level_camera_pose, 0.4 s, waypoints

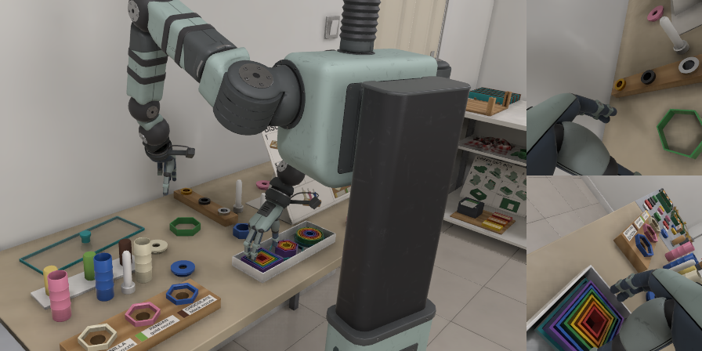R 35 633 1082, 0 100 1, -68 0 -73, 75, tips 10 -5 104, 20 83 106, 5 82 105, -9 36 47. L -220 534 1228, 1 100 0, 1 0 -100, 81, tips 12 9 104, 20 -87 105, 5 -88 105, -8 -34 55. Base. Camera 681, 2 38 93, 100 -5 0
R509658521500600501432500427075t500500500i500500500m500500500r500500500 L445634557501600500501500400081t500500500i500500500m500500500r500500500 B500500500

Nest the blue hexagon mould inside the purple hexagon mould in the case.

R509656521500600501432500427076t500498500m500499500 Li500498500
